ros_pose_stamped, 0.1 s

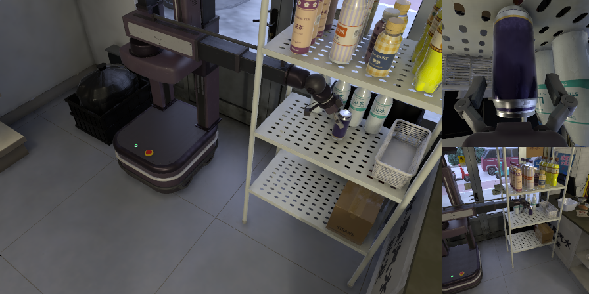R -8 937 86, -25 61 -75, -93 -38 0, 70. Camera 1052 1093 912, -59 -39 -71, -56 83 0
pose: {position: {x: -0.0078, y: 0.9369, z: 0.0862}, orientation: {x: -0.777, y: 0.521, z: 0.291, w: 0.198}}
gripper: {position: 0.0698}

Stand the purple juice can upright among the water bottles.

pose: {position: {x: 0.0010, y: 0.9129, z: 0.0919}, orientation: {x: -0.770, y: 0.518, z: 0.310, w: 0.206}}
